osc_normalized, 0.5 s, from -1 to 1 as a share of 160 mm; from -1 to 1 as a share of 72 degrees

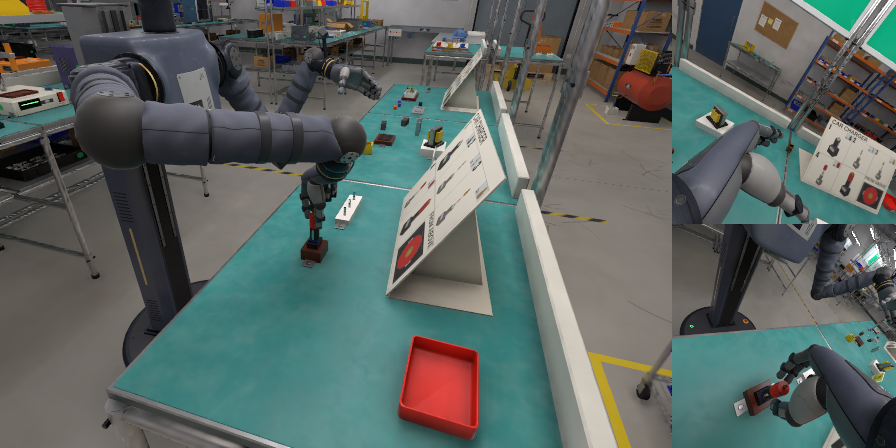R 475 -212 895, 0 -1 -100, -55 83 -1, 29, tips 14 25 125, 23 69 125, 6 69 126, -10 41 60, -22 40 55. L 473 307 1046, 40 -83 -40, -91 -42 -2, 96, tips 15 12 123, 21 -106 124, 4 -106 125, -13 -107 122, -28 -104 102. Base. Camera 654 -863 1284, -17 84 -51, 98 22 3

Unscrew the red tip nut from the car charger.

[0.001, -0.006, -0.001, -0.002, 0.002, -0.709, 0.37, 0.000, 0.000, 0.000, 0.000, 0.000, 0.000, 0.000, 0.000, 0.000, 0.000, 0.005, 0.027, 0.007, -0.014, 0.024, 0.000, 0.000, 0.000, 0.000, 0.000, 0.000, -1.00, 0.000, 0.000, 0.000, 0.000, 0.000, 0.000, 0.000, 0.000, 0.000, 0.000, 0.000, 0.000, 0.000, 0.000, 0.000, 0.000, 0.000, 0.000]
